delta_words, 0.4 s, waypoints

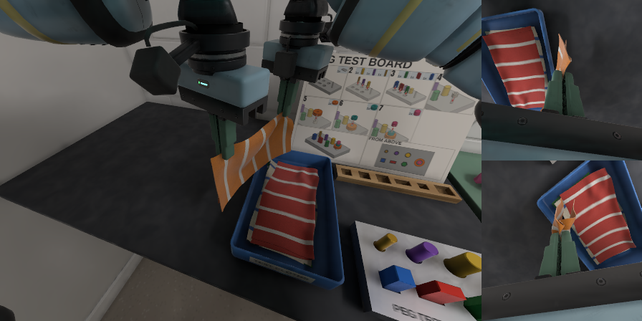R 97 168 346, -1 100 1, 76 1 -64, 2. L -25 169 207, 0 100 -1, -77 1 64, 2. Base. Head 6 43. Camera 362, 0 68 73, 100 0 0

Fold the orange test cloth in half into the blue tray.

R left 5 down 1 near 7 ccw 14 open 1 L right 32 down 1 near 32 ccw 14 open 1 B500500500 E500501
